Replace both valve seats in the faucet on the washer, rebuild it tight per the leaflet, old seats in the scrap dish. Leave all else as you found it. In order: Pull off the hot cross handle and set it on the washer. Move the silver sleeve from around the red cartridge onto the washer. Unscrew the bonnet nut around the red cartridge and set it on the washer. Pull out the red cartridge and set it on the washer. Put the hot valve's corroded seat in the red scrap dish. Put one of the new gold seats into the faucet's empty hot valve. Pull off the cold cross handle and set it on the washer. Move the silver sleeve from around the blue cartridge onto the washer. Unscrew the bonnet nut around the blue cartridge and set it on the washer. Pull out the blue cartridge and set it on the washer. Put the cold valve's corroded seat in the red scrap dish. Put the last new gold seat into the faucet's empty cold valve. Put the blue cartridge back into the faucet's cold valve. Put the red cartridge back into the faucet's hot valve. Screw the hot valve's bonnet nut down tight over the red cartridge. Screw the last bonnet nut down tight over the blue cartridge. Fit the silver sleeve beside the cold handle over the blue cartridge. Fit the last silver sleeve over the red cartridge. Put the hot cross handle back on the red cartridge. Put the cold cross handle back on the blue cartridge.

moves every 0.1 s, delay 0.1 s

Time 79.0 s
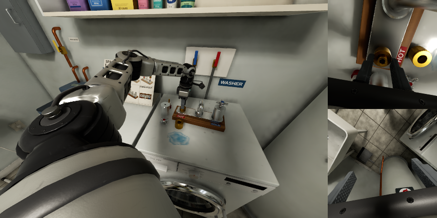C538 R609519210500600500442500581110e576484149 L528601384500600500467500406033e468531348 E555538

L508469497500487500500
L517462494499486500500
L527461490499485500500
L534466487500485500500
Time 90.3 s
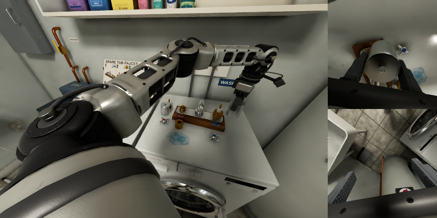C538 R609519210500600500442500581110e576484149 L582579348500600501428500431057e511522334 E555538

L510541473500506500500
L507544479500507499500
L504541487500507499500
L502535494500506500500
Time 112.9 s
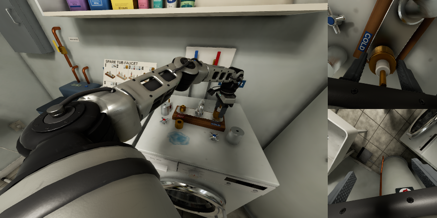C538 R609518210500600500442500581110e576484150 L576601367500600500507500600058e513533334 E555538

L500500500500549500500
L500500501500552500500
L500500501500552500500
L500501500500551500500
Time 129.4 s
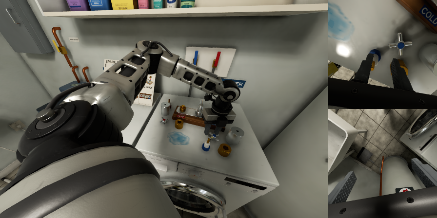C538 R609518210500600500442500581110e576484150 L555600333500600500600500503036e487523345 E555538

L526491542
L526494543
L525496541
L524499539
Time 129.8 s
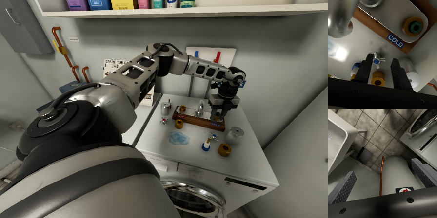C538 R609518210500600500442500581110e576484149 L566596352500600499600500503036e496525342 E555538

L521502534
L515504524
L509504515
L505502507
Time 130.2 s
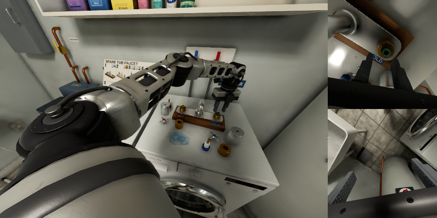C538 R609518210500600500442500581110e576484149 L574596365500600499600500503036e510531336 E555538

hold
hold
L500509500
L500516500
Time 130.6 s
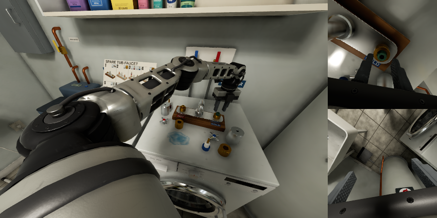C538 R609518210500600500442500581110e576484149 L576596367500600500600500503036e513533334 E555538

L500515500
L500510499
hold
L500501500
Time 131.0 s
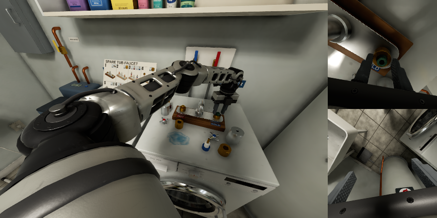C538 R609518210500600500442500581110e576484149 L576602367500600500600500503036e513536334 E555538

hold
L500500500500500500464
hold
hold
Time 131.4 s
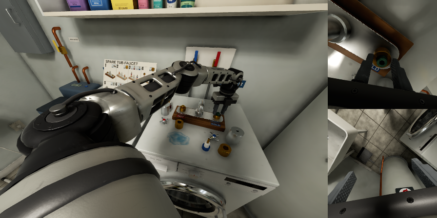C538 R609518210500600500442500581110e576484149 L576602367500600500600500503022e513536334 E555538

hold
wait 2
L501494500
L501486500
L499475500
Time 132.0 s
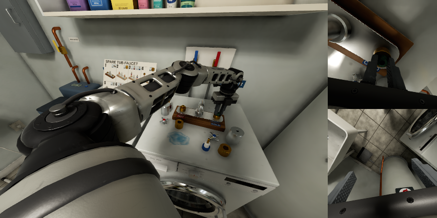C538 R609518210500600500442500581110e576484149 L576602367500600500600500503019e513535334 E555538

L494467500
L484460500
L474457499e467470516
L463461498e456470517
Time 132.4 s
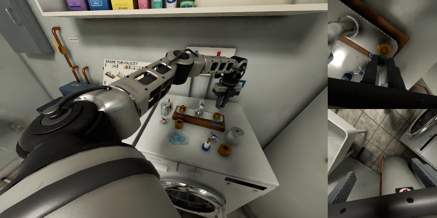C538 R609518210500600500442500581110e576484149 L573588367500600500600500503019e507527337 E555538

L455469497
L450479497
L447486497
L445491497
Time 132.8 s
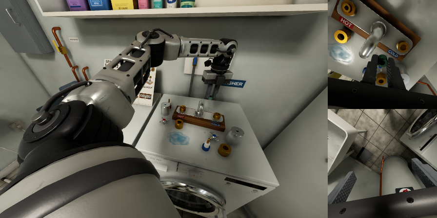C538 R609518210500600500442500581110e576484149 L554574366501600501600499503019e485517344 E555538

L444495497
L443499497
L443502497
L444505497
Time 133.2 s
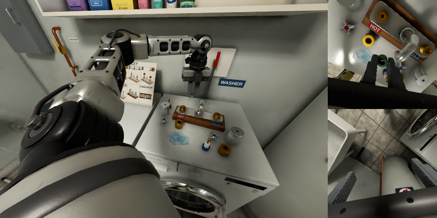C538 R609518210500600500442500581110e576484149 L533571365501600500600499503019e460519346 E555538

L445506497
L445507497
L444509497
L444510497
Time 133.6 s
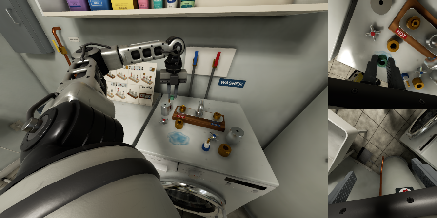C538 R609518210500600500442500581110e576484149 L506573363501600500600499503019e438529341 E555538

L445511497
L445512497e466535471
L445513497e467530467
L446514497e468517464
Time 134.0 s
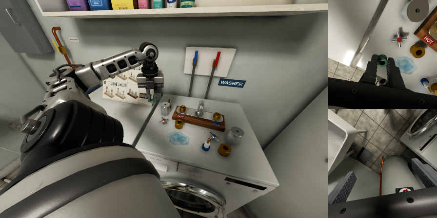C538 R609518210500600500442500581110e576484149 L482578362500600500600500503019e420543329 E555538

L446515497e469505462
L447515497e471497461
L446515497e473489460
L446515498e478484463
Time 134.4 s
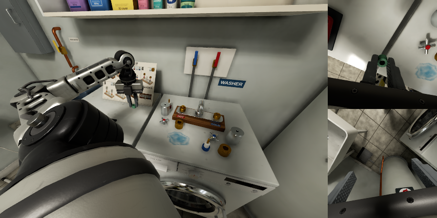C538 R609519210500600500442500581110e576484149 L458585360500600500600500503019e407547313 E555538

L447515498e482489464
L448517497e487499467
L448518497e491502472
L448518497e493504474
